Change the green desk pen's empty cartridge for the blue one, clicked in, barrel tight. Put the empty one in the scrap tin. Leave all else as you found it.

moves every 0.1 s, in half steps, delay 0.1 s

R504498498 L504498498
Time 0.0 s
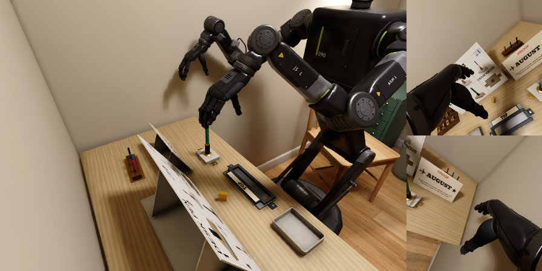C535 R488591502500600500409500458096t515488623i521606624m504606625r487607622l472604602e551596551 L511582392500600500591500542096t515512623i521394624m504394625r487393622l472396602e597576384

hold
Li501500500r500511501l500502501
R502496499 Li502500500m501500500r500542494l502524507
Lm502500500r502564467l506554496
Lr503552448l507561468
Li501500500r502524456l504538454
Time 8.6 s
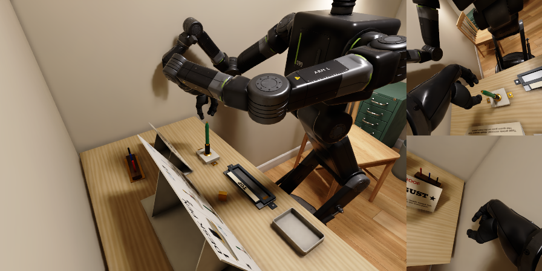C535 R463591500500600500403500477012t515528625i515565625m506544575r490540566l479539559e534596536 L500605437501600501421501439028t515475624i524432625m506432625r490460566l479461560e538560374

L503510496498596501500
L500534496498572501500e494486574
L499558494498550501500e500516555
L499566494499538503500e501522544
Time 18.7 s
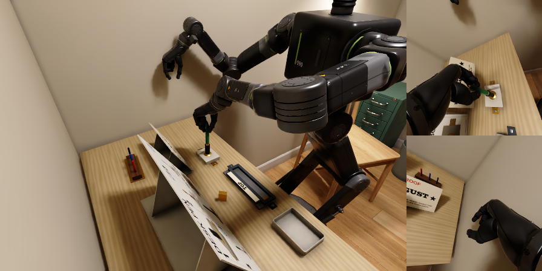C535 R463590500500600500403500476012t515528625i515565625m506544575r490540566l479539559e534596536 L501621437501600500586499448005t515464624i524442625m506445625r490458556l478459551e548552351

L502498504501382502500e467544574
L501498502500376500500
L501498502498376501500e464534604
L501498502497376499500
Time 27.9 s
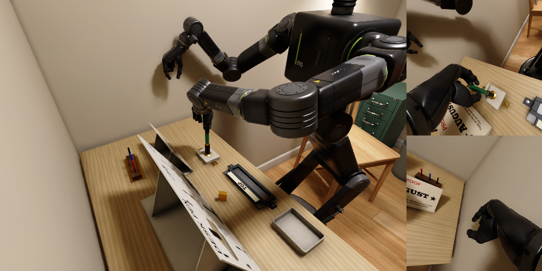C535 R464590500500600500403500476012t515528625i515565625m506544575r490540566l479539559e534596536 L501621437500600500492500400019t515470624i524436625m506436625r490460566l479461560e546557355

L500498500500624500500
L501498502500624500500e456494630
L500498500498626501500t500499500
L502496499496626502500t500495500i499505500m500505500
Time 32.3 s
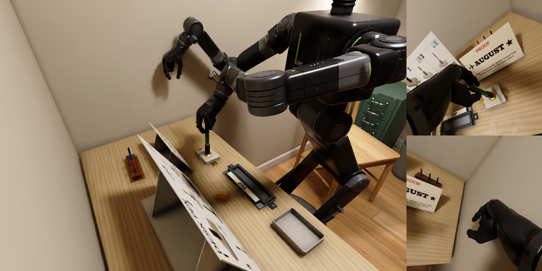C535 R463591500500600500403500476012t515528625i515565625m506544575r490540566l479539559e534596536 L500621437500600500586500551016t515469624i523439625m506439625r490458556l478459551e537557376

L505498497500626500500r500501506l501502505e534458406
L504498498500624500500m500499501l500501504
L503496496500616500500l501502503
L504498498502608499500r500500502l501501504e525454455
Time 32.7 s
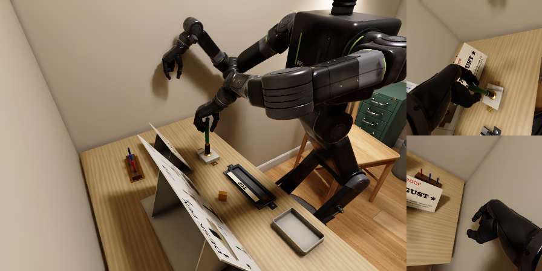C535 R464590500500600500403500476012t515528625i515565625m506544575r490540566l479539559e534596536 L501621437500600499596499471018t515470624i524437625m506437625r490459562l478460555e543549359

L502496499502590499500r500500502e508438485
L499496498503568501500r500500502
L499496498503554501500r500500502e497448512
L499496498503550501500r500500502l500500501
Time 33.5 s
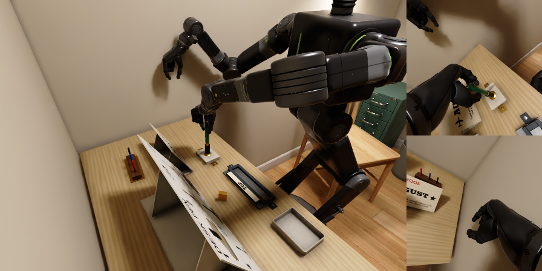C535 R464590500500600500403500476012t515528625i515565625m506544575r490540566l479539559e534596536 L501621437500600499535499406018t515470624i524437625m506437625r490459566l479461559e546541354

L503500496500574500500e500606518
L502498499500592500500
L502500499500612500500
L501498502500624500500
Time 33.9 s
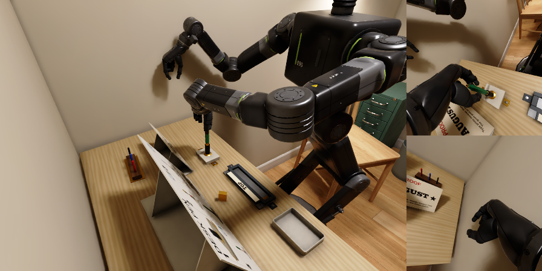C535 R464590500500600500403500476012t515528625i515565625m506544575r490540566l479539559e534596536 L501621437500600500481500402018t515470624i524437625m506437625r490459566l479461559e546560356

L501498502500626500500
L503498501498626501500
L502498499498626501500t500496500i500504500m500504500
L501496497498626501500t500495500i500505500m500505500e480476637
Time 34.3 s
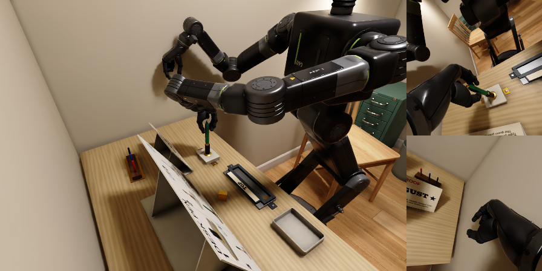C535 R463591500500600500403500476012t515528625i515565625m506544575r490540566l479539559e534596536 L501621437500600501415501448018t515469624i524437625m506437626r490459566l479461559e538563378

L501496497498612501500i500505500m500506500
L501494497496570502500t499500500i500505500m500506500
Li500505500m500506500
Li500505500m500506500
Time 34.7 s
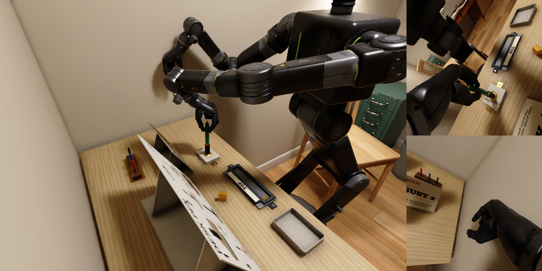C535 R463591500500600500403500476012t515528625i515565625m506544575r490540566l479539559e534596536 L501621437501600501400501507010t515467625i524442626m506443626r490459566l479461559e536560398

Lt500493498i500502499m500502498
Lt501487497i499503498m500504497r500500498l500499498
L499500498499466503500t502482494i498505497m500506495r500500497l501500497
L501498497499422503500t502484495l501499497e502508435
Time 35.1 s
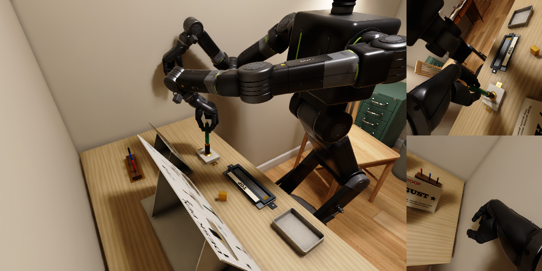C535 R463590500500600500403500476012t515528625i515565625m506544575r490540566l479539559e534596536 L500621437501600500400501507007t515466624i524443625m506444626r490459565l479461558e536559399

L502498495500388500500t502486495i498507497r500500497l501499497
L504498494500376500500m499508496r500500497e519514375
L505498496500372500500t502487496l500500498
L505498496501374502500r500500497l500500498
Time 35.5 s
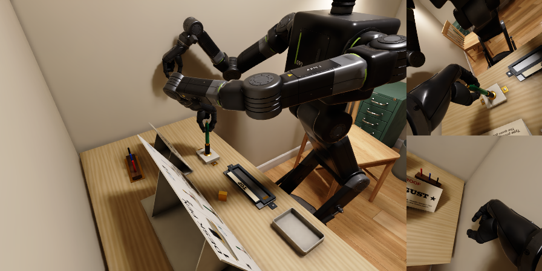C535 R463590500500600500403500476012t515528625i515565625m506544575r490540566l479539559e534596536 L500621437500600499420500440006t515465624i523443625m506443625r490459561l479460555e537562382

L503498496503372501500e548504374
L503496496503374501500r500499497l500499498e546480389
L504496498503388501500
L504498498501406502500e524456444
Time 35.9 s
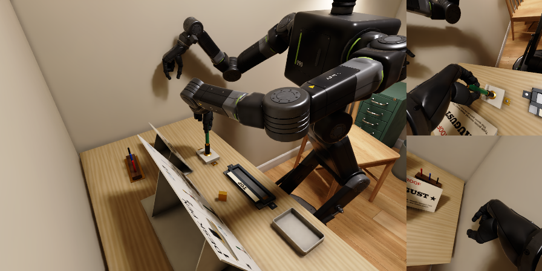C535 R464590500500600500403500476012t515528625i515565625m506544575r490540566l479539559e534596536 L501621437500600499491499400006t515464624i523443625m506443625r490459558l479460553e545562359

L504498498501420502500r500499499l500499499
L504498498503426501500
L506498499503428501500e510492484
L506498499502428499500r499499499e514538489
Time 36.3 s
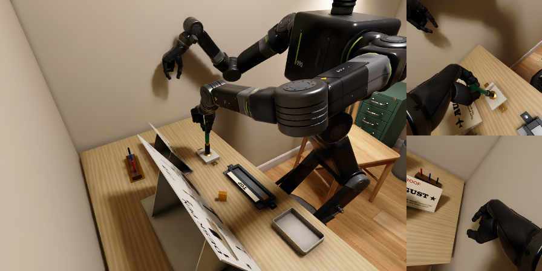C535 R463590500500600500403500476012t515528625i515565625m506544575r490540566l479539559e534596536 L501621437500600500544500410006t515464624i523443625m506444625r490458557l478458551e548554350

L505498502500424500500e516576497
L504498500500408500500e514598515
L504498500500390500500
L503498501501378502500
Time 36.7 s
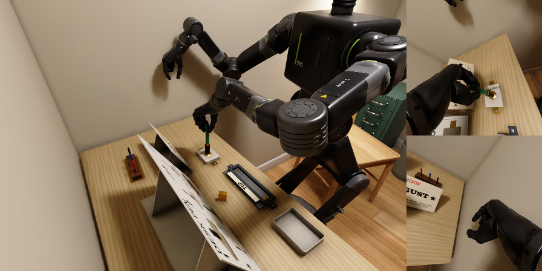C535 R463590500500600500403500476012t515528625i515565625m506544575r490540566l479539559e534596536 L501621437501600500584499446006t515464624i523443625m506444625r489457556l478458551e551565350

L501496502499380503500
L501488502498416501500
L503478501498460501500
L504458498
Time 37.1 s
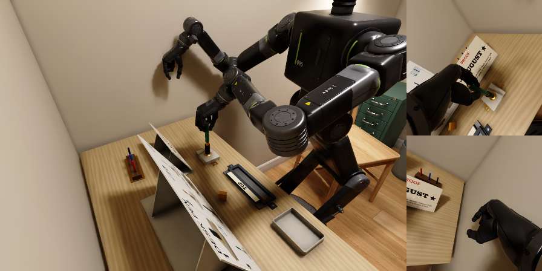C535 R463591500500600500403500476012t515528625i515565625m506544575r490540566l479539559e534596536 L501620437500600501599500510006t516464624i523442625m506445625r489457556l478458551e548575362

L504438498i499508497m500505498
L504414498e481454502
L503402496e480446501
L506408479499506498500e494450478
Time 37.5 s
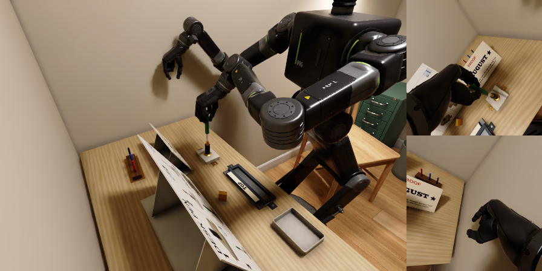C535 R464590500500600500403500476012t515528625i515565625m506544575r490540566l479539559e534596536 L501607437499600500599501512006t516465624i524443625m506445625r489457556l478458551e545571363

L507426454499514498500e513460454
L508444420500520500500e537470420
L509456400500522500500e555476402
L510462388500524500500e569488400
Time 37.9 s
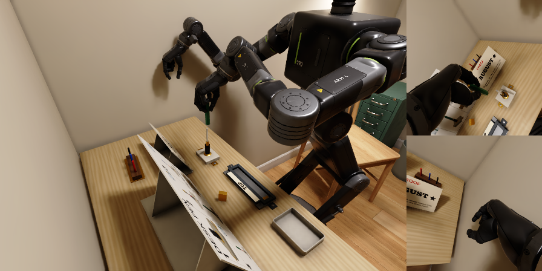C535 R463591500500600500403500476012t515528625i515565625m506544575r490540566l479539559e534596536 L502594427500600500600500502006t516465624i524443625m506445625r489457556l478458551e547562355

L510464388500524500500e580494403
L510466388500524500500
L511464390500524500500
L510462388500524500500
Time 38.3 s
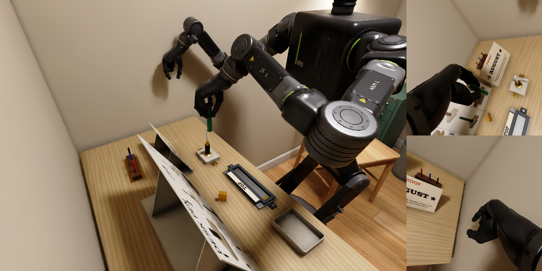C535 R464590500500600500403500476012t515528625i515565625m506544575r490540566l479539559e534596536 L503587405500600500599500486006t516465624i524443625m506445625r489457556l478458551e562560336

L510464388500524500500
L510466393500524500500
L510468397500522500500
L508470412500520500500
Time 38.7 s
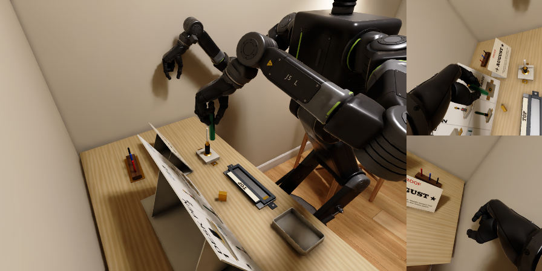C535 R464590500500600500403500476012t515528625i515565625m506544575r490540566l479539559e534596536 L505581384499600500595501470006t516465624i524443625m506445625r489457556l478458551e578556324

L507474428499516498500
L505484455499510498500
hold
hold
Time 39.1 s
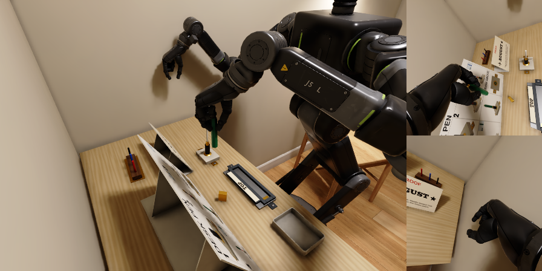C535 R464590500500600500403500476012t515528625i515565625m506544575r490540566l479539559e534596536 L506577372500600500592500461006t516465624i524443625m506445625r489457556l478458551e587554319

hold
hold
L503496501
L505496502
hold
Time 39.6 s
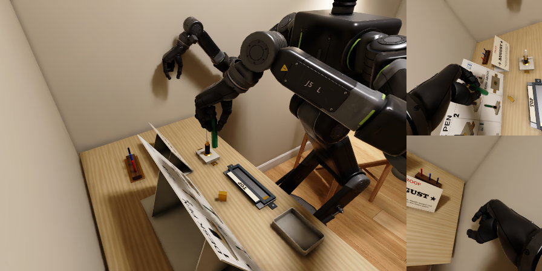C535 R464590500500600500403500476012t515528625i515565625m506544575r490540566l479539559e534596536 L506577372500600500592500461006t516465624i524443625m506445625r489457556l478458551e588554319

hold
hold
B500500503
B499502512
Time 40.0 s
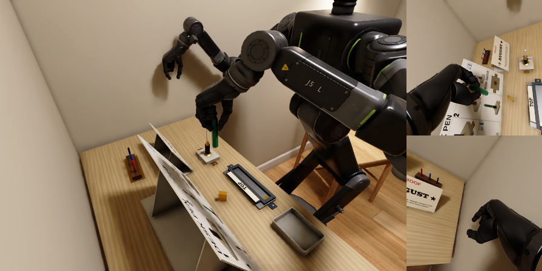C535 R464590500500600500403500476012t515528625i515565625m506544575r490540566l479539559e534596536 L506577372500600500592500461006t516464624i524443625m506445625r489457556l478458551e588554319

B498503526
L504496498i498509497m500504499 B496505542
B495506555
B494508564
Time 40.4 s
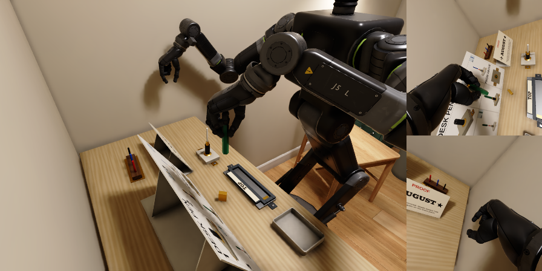C535 R461591486500600500405500468012t515528625i515565625m506544575r490540566l479539559e529596530 L514576362501600500595499470006t516464624i524443625m506445625r489457556l478458551e598554317

B493508572
B493509576
B493509576
B493508573
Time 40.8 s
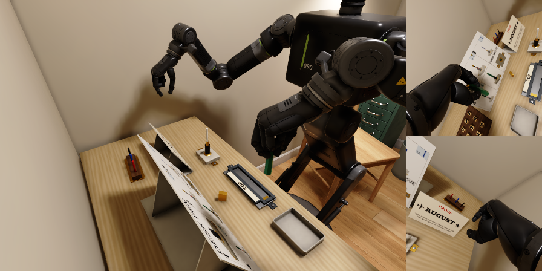C535 R461590452500600500414500449012t515528625i515565625m506544575r490540566l479539559e519596511 L538576343500600500599500490006t516464624i524443625m506445625r489457556l478458551e628554316

B493507568
B495507558
B496506546
B497504532
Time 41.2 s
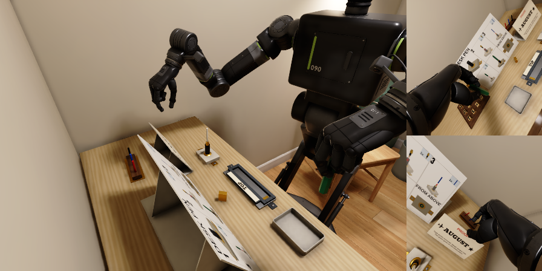C535 R466590423500600500425500434012t515528625i515565625m506544575r490540566l479539559e512596490 L563576330500600500600500509006t516464624i524443625m506445625r489457556l478458551e657554320

B498502517
hold
hold
hold
